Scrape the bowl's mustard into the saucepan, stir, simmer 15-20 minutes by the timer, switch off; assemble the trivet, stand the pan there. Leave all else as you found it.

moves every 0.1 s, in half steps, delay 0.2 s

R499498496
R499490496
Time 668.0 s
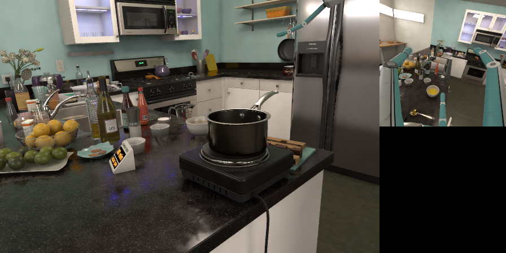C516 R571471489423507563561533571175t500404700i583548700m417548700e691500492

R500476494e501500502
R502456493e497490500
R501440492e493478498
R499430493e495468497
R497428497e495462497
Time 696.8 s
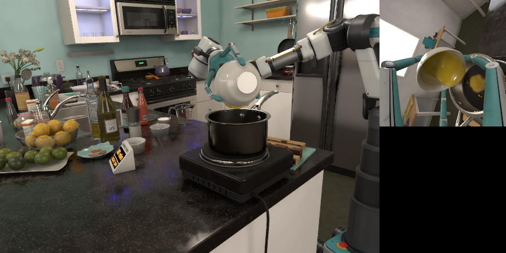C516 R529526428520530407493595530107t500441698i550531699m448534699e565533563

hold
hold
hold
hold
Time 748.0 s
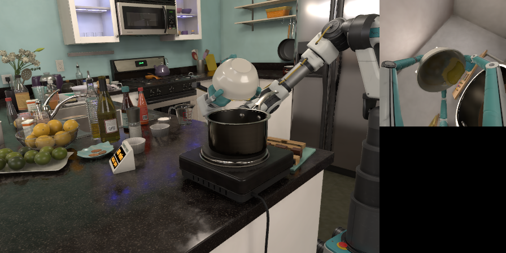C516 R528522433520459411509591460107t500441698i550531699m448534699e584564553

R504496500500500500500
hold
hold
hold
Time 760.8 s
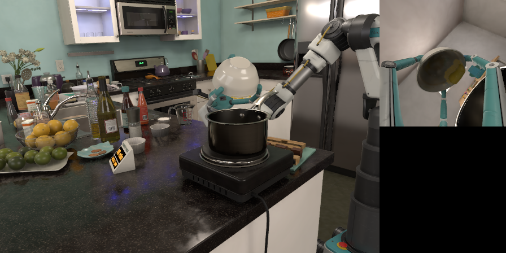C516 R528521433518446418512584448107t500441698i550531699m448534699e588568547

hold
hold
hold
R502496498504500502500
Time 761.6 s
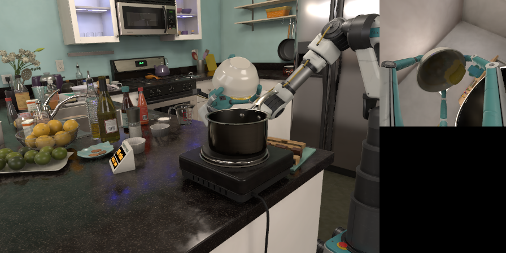C516 R528522433519449416511586450107t500441698i550531699m448534699e586566549

R505496492545500511500
R505496490547500511500
R505496490547500511500
R505494488547502511500
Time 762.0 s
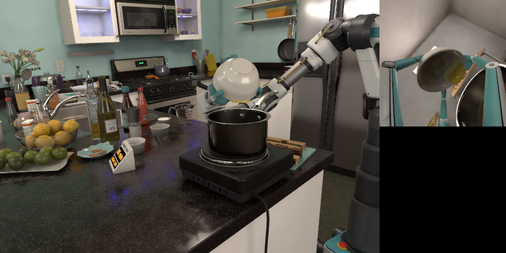C516 R529523431521470407507595470107t500441698i550531699m448534699e579557559

R507494489547500511500
R507492489549500511500
R507492487549500511500
R505490486549502511500
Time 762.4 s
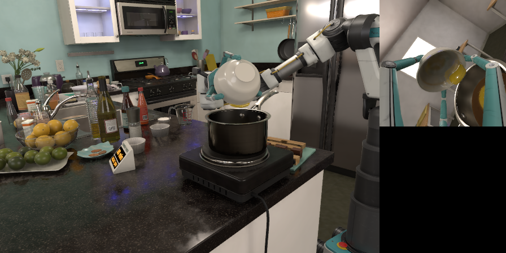C516 R530524429522496402501600496107t500441698i550531699m448534699e571543565

R506490484547500511500
R506488484547500511500
R506490484547500511500
R506490484547500513500
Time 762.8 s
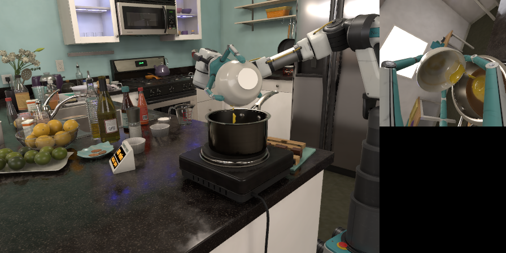C516 R530525426521523405495597523107t500441698i550531699m448534699e564527566

R506490482549500513500e470398459
R506490482549500511500e474396453
R506488480549502511500e479404444
R508490481549502511500e484410434
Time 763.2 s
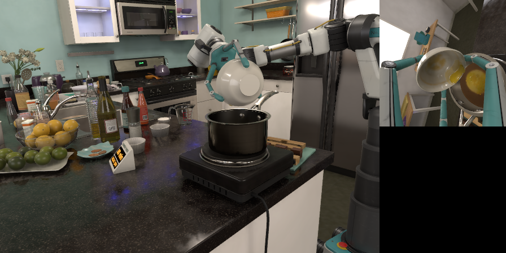C516 R530526424519549415489587548107t500441698i550531699m448534699e559511560

R508488481549500511500e490414423
R508490479549500511500e494412415
R508490479547500511500
R508492479547500513500
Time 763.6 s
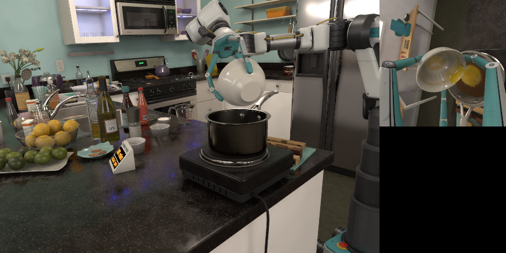C516 R531527422516571431485571569107t500441698i550531699m448534699e557496548

R506492480543500512500
R508492485535500510500
R505492488525502507500
R505494494516502504500
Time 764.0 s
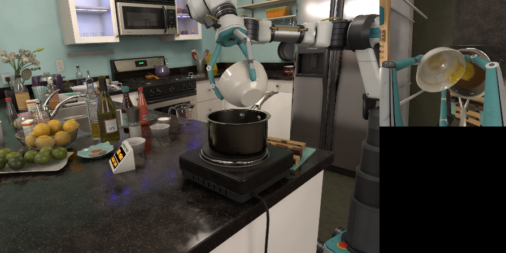C516 R531527420511587452481550585107t500441698i550531699m448534699e558484533

hold
hold
hold
hold
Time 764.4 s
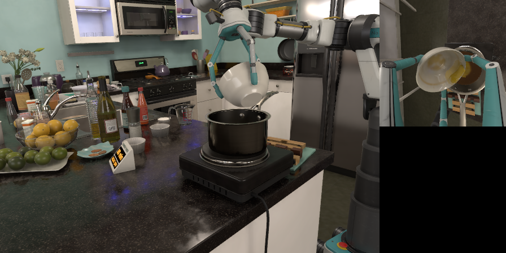C516 R531527420509591460481541589107t500441698i550531699m448534699e559482529

hold
hold
hold
hold
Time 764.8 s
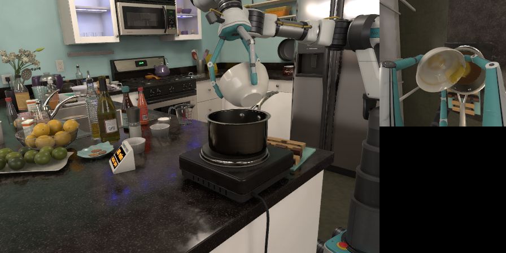C516 R531527420509591460481541589107t500441698i550531699m448534699e559482529

hold
R501496514504496502500
R493498533508492505500
R484498563513486507500
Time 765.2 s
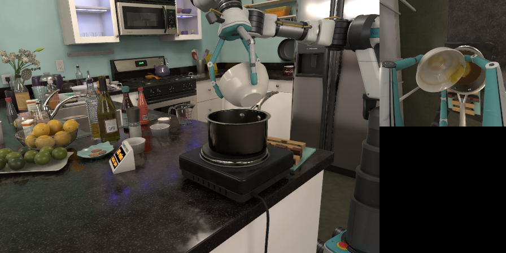C516 R531527420509591460481541589107t500441698i550531699m448534699e559482529

R477498590519482510500
R471498612525476511500
R466500623529474513500
R465500627529472513500
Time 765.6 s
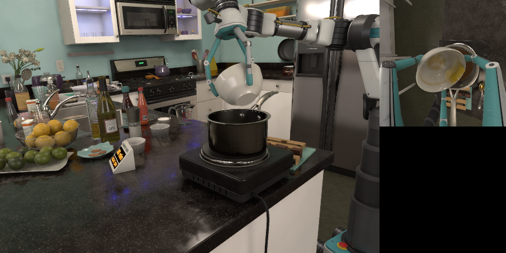C516 R528528431508594467472533590107t500441698i550531699m448534699e558480534

R465500627529472513500
R465500627529472513500
R465500629531472513500
R467506631531472513500
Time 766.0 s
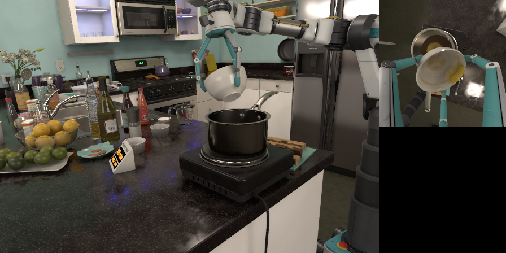C516 R521529452505599484456517588107t500441698i550531699m448534699e559477543

R469510630529470515500
R476522622524468516500
R481534611521464516500e508504579
R488548605516460518500e511510590
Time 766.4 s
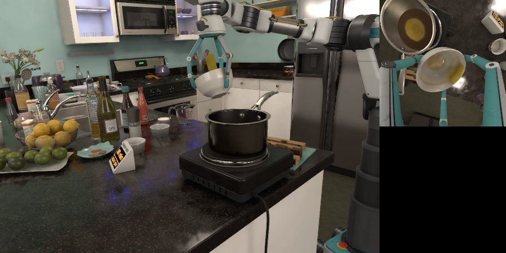C516 R515530474498600500442499581107t500441698i550531699m448534699e559475553

R490560600514456517500
R494568600512454519500
R494570600510454517500
R494570598510456517500
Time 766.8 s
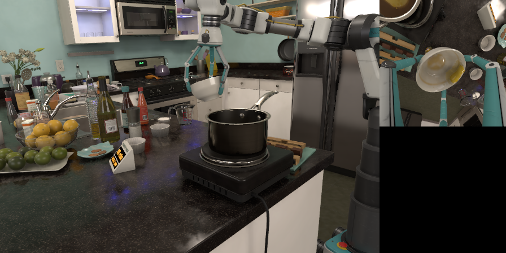C516 R511539492487599507426485565107t500441698i550531699m448534699e562477568

R495566596508456517500
R497568596510456517500
R496568598510454517500
R496570602510454519500
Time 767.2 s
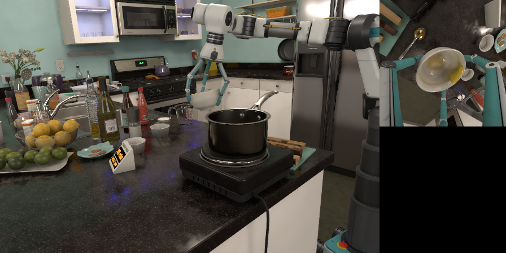C516 R509551509475596508414474544107t500441698i550531699m448534699e567483585

R494570600510454519500
R495574592508460517500
R496578578509464513500
R498584556505474509500
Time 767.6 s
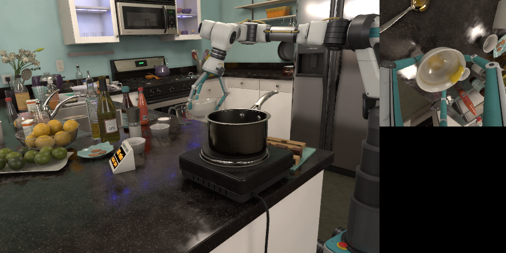C516 R506563525463593505409463519107t500441698i550531699m448534699e576490602

R501586534503484506500i452473490
R502572516
R503552506
R504530500e496500498
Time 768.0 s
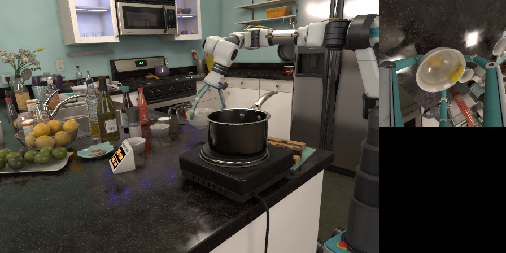C516 R505576534458591502410458505107t500441698i550531699m448534699e581495608

R504516498t500528498i463479495m538477495e498498496
Rt500510500i487493500m513492500
Rt500499500i501500500m499500500
R504500500t500499500i501500500m499500500
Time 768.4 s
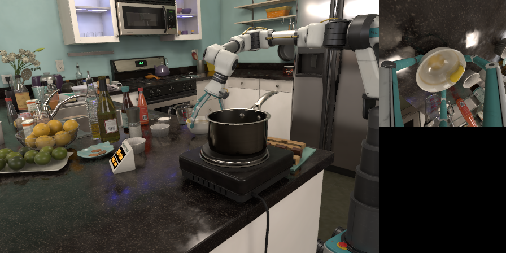C516 R505582534457590502410457505108t500441698i550532699m448534699e580495607

Rt500498500i501500500m499500500
Rt500498500i501501500m499501500
Rt500494500i505502500m496502500
Rt500493501i507503500m493502501
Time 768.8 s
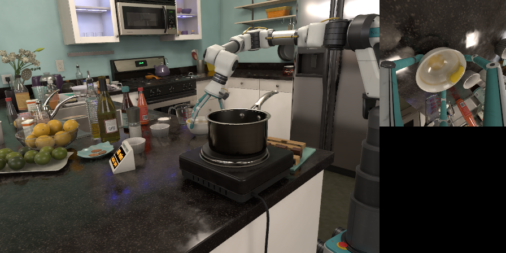C516 R505583534457590502410457505113t500438698i552532700m445535699e580495607

Ri506501500m495500501
Rm499498500
Rt500498500i503501500m500499500
R502496498t500492500i508504500m494503500
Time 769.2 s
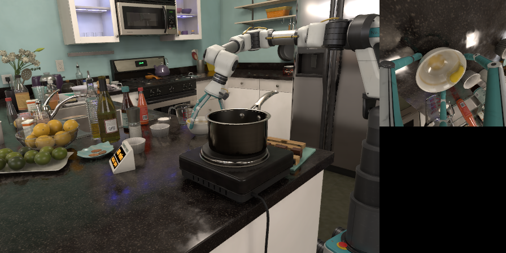C516 R505583534457590502410457505126t500431699i559535700m439536700e580495607

Rt500492500i508504500m493504500
Rt500493500
Rt500495500i502501500
Rt500495500m499500500
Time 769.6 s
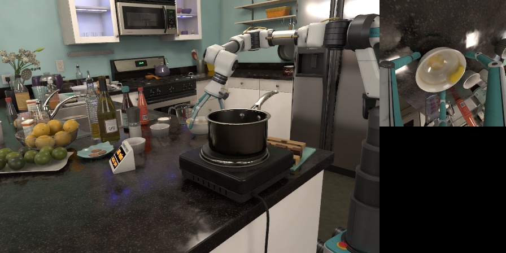C516 R505582534457590502410457505139t500425700i566538700m434539700e580495607

Rt500495499
R502498500t500494499
R500496500
Rt500495499
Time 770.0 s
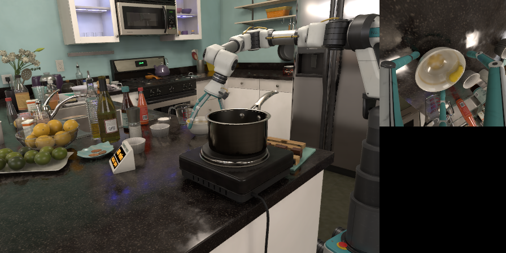C516 R505582534458591502410458505142t500424700i568539700m433539700e580495607

R500494498
R500494498
hold
Rt500502501
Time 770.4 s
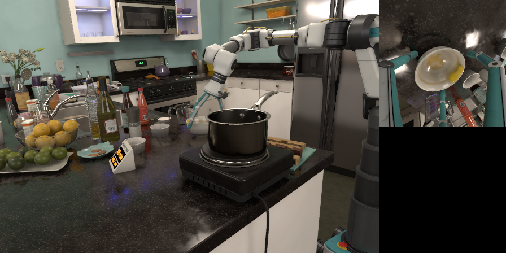C516 R504582534458591502410458505145t500419699i568539700m433539700e580495607

Rt500503501
hold
hold
Rt500501500
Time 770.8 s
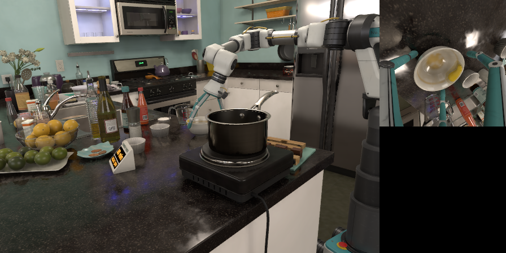C516 R504582534457590502410457505144t500421700i568539700m433539700e580495607

hold
R508488499
R512476499
R522454498
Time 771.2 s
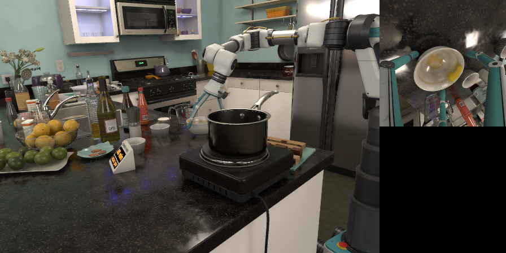C516 R504582534457590502410457505143t500422700i568539700m433539700e580494607

R532434497
R536422498
R539418496
R532428497
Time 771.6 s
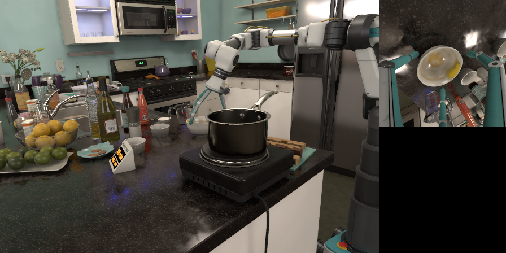C516 R507575534457590502410457505143t500422700i568539700m433539700e582493610

R524442498
R516464500
hold
R506492499
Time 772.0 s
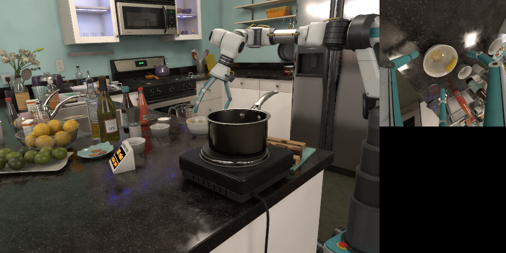C516 R512564534457590502410457505143t500422700i568539700m433539700e584492611

hold
hold
R507496495500502498500t500505500i496498500m504497500
R509496489498504496500t500510500i491495500m509495500
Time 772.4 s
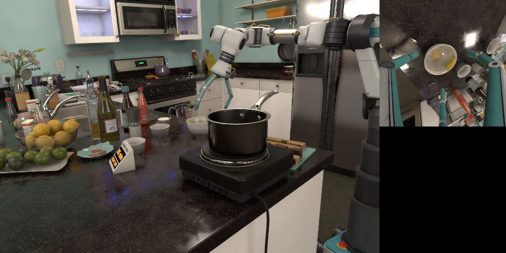C516 R512563534457590502410457505143t500422700i568539700m433539700e584492611

R514496479495510489500t500511500i490494500m510494500
R517496472493514485500t500511500i490494500m510494500
R521496466492518479500t500511500i490494500m510494500
R524496464490520477500t500511500i490494500m510494500
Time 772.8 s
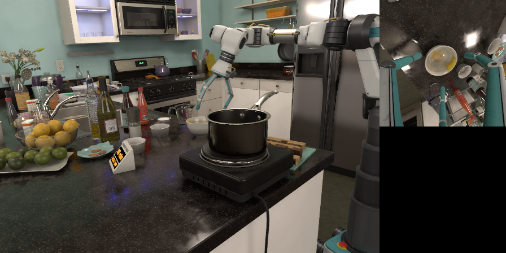C516 R514563532460592502409460508121t500433700i558533700m442533700e582491609

R526496460488522477500t500511500i490494500m510494500
R526496460488522477500t500511500i490494500m510494500
R526496462490522477500t500512500i490494500m511494500e480490474
R526498462490520477500t500512500i489494500m511494500
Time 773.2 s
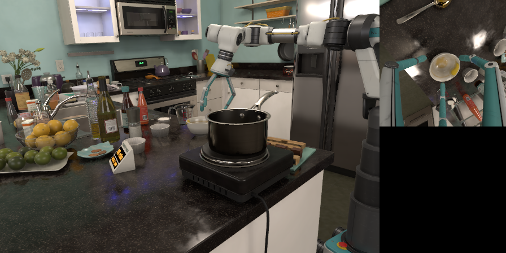C516 R518563526472596500406473520091t500448700i545526700m455526700e578490604

R526498462490520477500t500512500i489494500m511494500
R526496462490520477500t500512500i489494500m511494500
R526498462490522475500t500513500i489494500m511494500
R526496462490522475500t500513500i489494500m511494500
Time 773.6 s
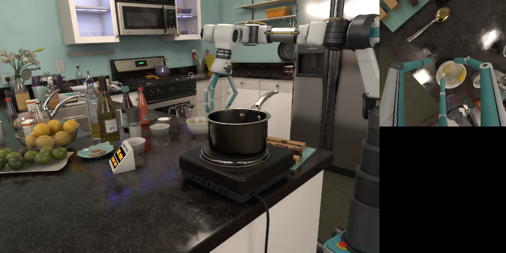C516 R523563520485599497406487533060t500464700i532518700m469518700e575489600

R526498462488522477500t500506500i494497500m505497500
R526498464488520477500t500509497i489494497m511493497
R526498464488520477500t500503500i498499500m502499500
R526498462490520477500t500504499i495497499m505497499
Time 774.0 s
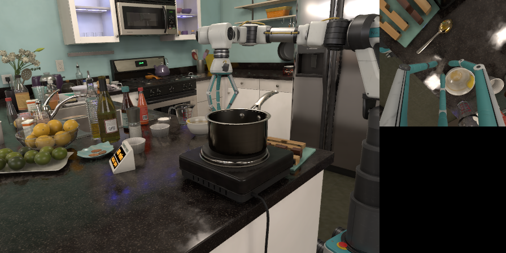C516 R527563514498600493410502544033t500478700i520512700m480512700e572490596

R526498462490522477500t500514496i483490494m517490494
R526498462490522477500t500503499i496498499m504498499
R526498462488522477500t500495502i505503502m495503502
R528500465488522477500
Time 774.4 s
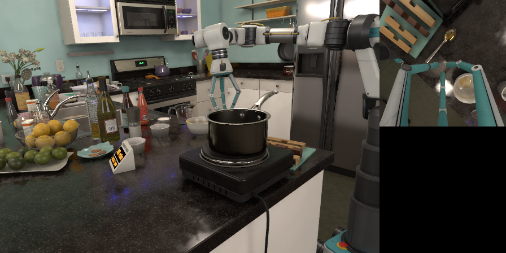C516 R532563508510599487417516554004t500490696i506504695m494503695e570491593

R525502466490520477500
R523504470492518479500i502501501m498501501
R518510476493514485500
R514514483495510489500
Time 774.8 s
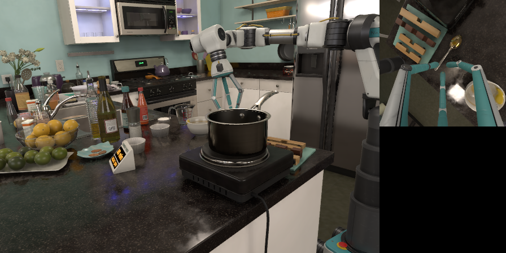C516 R536563501521595479427530562024t500481699i516509699m484509699e569493591

R509522491
R507526495
R504528496
R504528498
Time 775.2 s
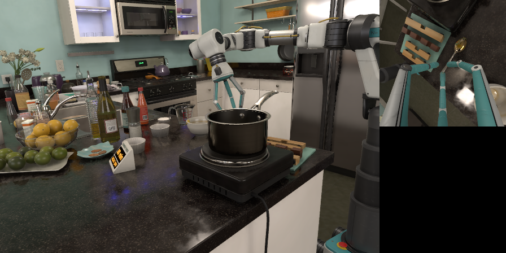C516 R538566499526593475433536565025t500481699i517510700m484509700e569495591

R504528500
R502528500e500506500
R502530500
R504530498
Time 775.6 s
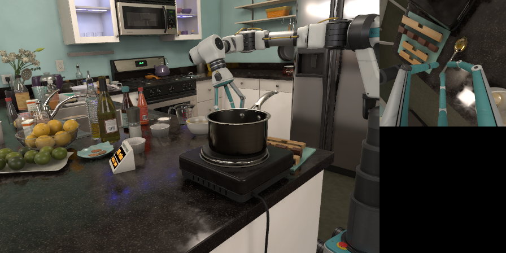C516 R538571498526593475433536565025t500481699i517510700m484509700e569497591

R504528498
R504524498
R502520498
R502514498
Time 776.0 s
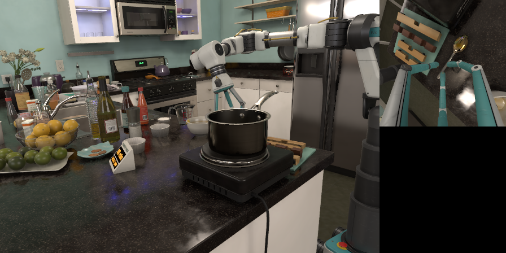C516 R538576498526593475433536565025t500481699i517510700m484509700e568498590

hold
R504502500
hold
hold
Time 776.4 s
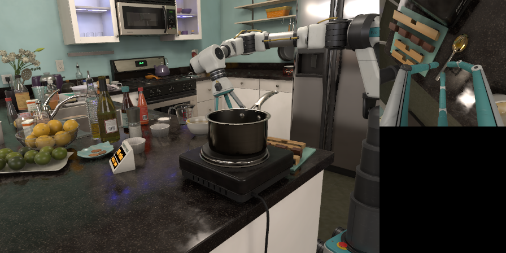C516 R538579498526593475433536565025t500481699i517510700m484509700e568499590

hold
R502510498500502500500
R502522498
R502540496500504500500
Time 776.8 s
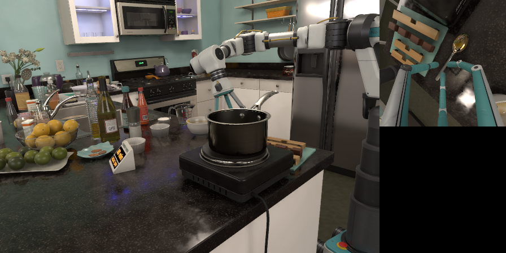C516 R538579498526593475433536565025t500481699i517510700m484509700e568499590

R502548496
R505546494500504500500
R507536495
R509520493
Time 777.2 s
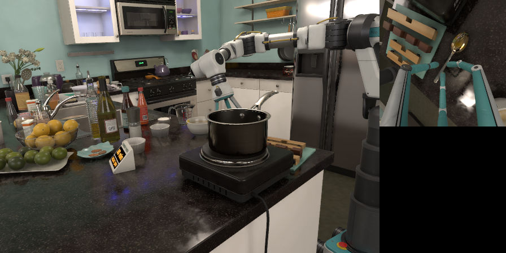C516 R538585498526593475434536566025t500481699i517510700m484509700e568502590

R511510491
R511504491
R509502493
R507502495
